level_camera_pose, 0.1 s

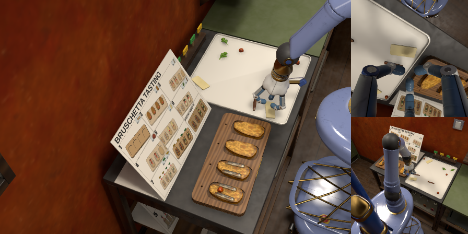R 248 1232 1019, -14 99 5, -45 -2 -89, 22, tips 0 -19 133, 17 9 133, -16 10 133. Base. Camera 1309, -6 78 62, 100 7 0
R562808505486599505455498411022t500500500i500500500m500500500 B500500500

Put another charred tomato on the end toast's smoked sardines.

R571808520490599504443498418021
